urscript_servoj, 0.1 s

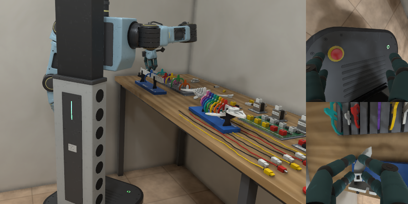R joints 94 22 -98 92 -104 71 25, 542 -18 862, 34 11 -94, -61 -73 -30, 3, tips 18 -10 131, 19 10 131, -19 16 131, -19 -12 131. L joints -15 15 -44 45 -60 13 -162, 126 108 345, 19 -50 -85, -5 -87 50, 112, tips 19 66 131, 19 -66 131, -19 -66 131, -19 66 131. Torso joints 598. Base. Camera -1116 -833 1173, 87 41 -27, 44 -90 5
servoj([1.6376, 0.3922, -1.7036, 1.6126, -1.8147, 1.2457, 0.4381]) # right
rq_move(247) # right
set_thumb([0.018, -0.010, 0.131]) # right
set_index([0.019, 0.010, 0.131]) # right
set_middle([-0.019, 0.016, 0.131]) # right
set_ring([-0.019, -0.012, 0.131]) # right
servoj([-0.2672, 0.2602, -0.7754, 0.7816, -1.0418, 0.2267, -2.8223]) # left
rq_move(0) # left
set_thumb([0.019, 0.066, 0.131]) # left
set_index([0.019, -0.066, 0.131]) # left
set_middle([-0.019, -0.066, 0.131]) # left
set_ring([-0.019, 0.066, 0.131]) # left
set_torso([0.598])
set_base([0.000, 0.000, 0.0000])

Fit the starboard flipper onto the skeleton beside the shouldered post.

servoj([1.6350, 0.3914, -1.7053, 1.6130, -1.8218, 1.2395, 0.4421]) # right
rq_move(248) # right
set_middle([-0.019, 0.004, 0.126]) # right
set_ring([-0.019, 0.000, 0.126]) # right
